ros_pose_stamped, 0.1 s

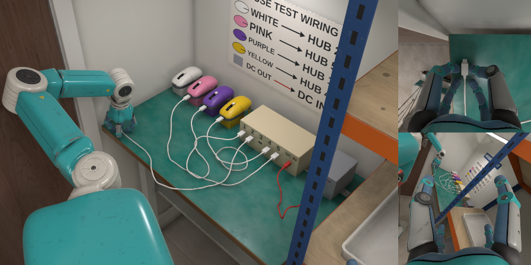R 338 -195 379, 20 97 -15, 97 -21 -9, 126, tips 0 -73 123, 72 0 123, 0 72 123, -72 0 123. L 184 697 15, -7 18 -98, 39 91 14, 27, tips 0 20 123, 21 0 123, 0 -20 123, -21 0 123. Base. Camera 31 -413 1011, 26 68 -68, 93 -37 0
right_pose: {position: {x: 0.3378, y: -0.1951, z: 0.3795}, orientation: {x: -0.609, y: -0.453, z: -0.484, w: 0.435}}
right_gripper: {position: 0.1261}
right_thumb: {thumb_x: 0.0000, thumb_y: -0.0726, thumb_z: 0.1232}
right_index: {index_x: 0.0724, index_y: 0.0000, index_z: 0.1233}
right_middle: {middle_x: 0.0000, middle_y: 0.0724, middle_z: 0.1233}
right_ring: {ring_x: -0.0724, ring_y: 0.0000, ring_z: 0.1233}
left_pose: {position: {x: 0.1841, y: 0.6974, z: 0.0150}, orientation: {x: -0.194, y: -0.976, z: -0.084, w: 0.053}}
left_gripper: {position: 0.0269}
left_thumb: {thumb_x: 0.0000, thumb_y: 0.0198, thumb_z: 0.1230}
left_index: {index_x: 0.0208, index_y: 0.0000, index_z: 0.1233}
left_middle: {middle_x: 0.0000, middle_y: -0.0205, middle_z: 0.1227}
left_ring: {ring_x: -0.0207, ring_y: 0.0000, ring_z: 0.1228}
base: {forward: 0.0000, left: 0.0000, turn_left: 0.000}

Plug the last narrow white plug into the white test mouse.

right_pose: {position: {x: 0.3379, y: -0.1949, z: 0.3795}, orientation: {x: -0.609, y: -0.453, z: -0.484, w: 0.435}}
left_pose: {position: {x: 0.1839, y: 0.6987, z: 0.0139}, orientation: {x: -0.194, y: -0.976, z: -0.084, w: 0.054}}
left_gripper: {position: 0.0189}
left_thumb: {thumb_x: 0.0000, thumb_y: 0.0148, thumb_z: 0.1230}
left_index: {index_x: 0.0158, index_y: 0.0000, index_z: 0.1233}
left_middle: {middle_x: 0.0000, middle_y: -0.0165, middle_z: 0.1227}
left_ring: {ring_x: -0.0167, ring_y: 0.0000, ring_z: 0.1228}
base: {forward: -0.0001, left: 0.0000, turn_left: 0.000}
